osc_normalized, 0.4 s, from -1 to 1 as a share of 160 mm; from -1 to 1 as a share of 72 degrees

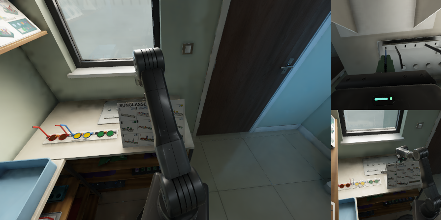R 629 270 139, -1 0 -100, -30 95 1, 4. Base. Head 12 42. Camera -86 20 781, 72 16 -67, 21 -98 0

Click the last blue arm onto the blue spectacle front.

[-0.138, 0.213, 0.411, 0.001, -0.003, -0.140, 0.99, 0.000, 0.000, 0.000, 0.000, 0.000]
